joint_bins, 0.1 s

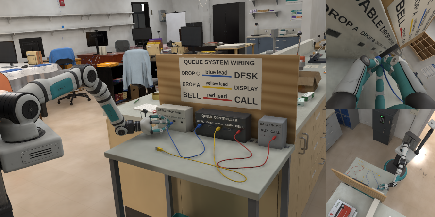R joints -29 75 74 62 -74 65, 799 161 920, 87 -49 -2, -49 -87 -2, 7, tips 0 -11 145, 12 -5 146, 9 8 146, -9 8 145, -12 -4 146. Torso joints 736. Base. Camera -87 -1171 1467, 52 81 -28, 82 -56 -7

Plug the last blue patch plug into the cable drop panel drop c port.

128 130 124 130 128 128 0 128 128 128 128 128 128 128 128 128 128 128 128 128 128 128 128 128 128 128
